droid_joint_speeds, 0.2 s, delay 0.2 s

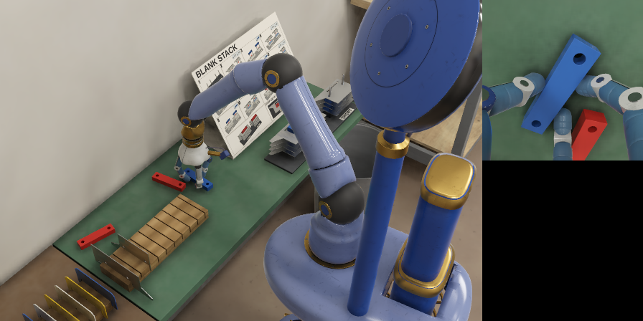R joints 27 38 24 102 -20 44 -69, 527 -68 17, 1 1 -100, 23 97 1, 33, tips 0 -27 147, 18 11 147, -21 12 147. Torso joints 516. Base. Camera -226 1026 1379, 34 -63 -70, -88 -47 -1

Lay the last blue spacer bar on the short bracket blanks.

[0.03, -0.10, 0.04, -0.01, 0.05, 0.10, -0.03, 0.95, 0.000, 0.026, -0.012, -0.028, -0.021, -0.018, 0.028, -0.021, -0.014, 0.000, 0.000, 0.000, 0.00]
